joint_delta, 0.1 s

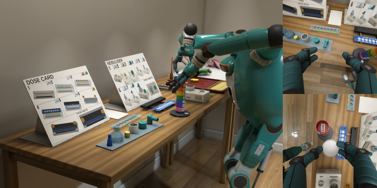R joints 90 31 -51 109 79 -96 111, 406 56 222, 15 25 -96, 94 -34 6, 36, tips 0 -26 145, 12 25 146, -12 29 147. L joints 45 111 -39 130 -97 37 -60, 451 342 203, 58 -21 -79, -34 -94 0, 65, tips 0 42 146, 12 -40 147, -12 -40 147. Torso joints 466. Base. Camera 527 2021 602, 5 -97 -25, -100 -6 3

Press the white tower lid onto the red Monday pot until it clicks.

R510454480476478513496485t500528488i500479493m500474492 L500500500500500500500501t500500500i500499500m500500500 B500500500
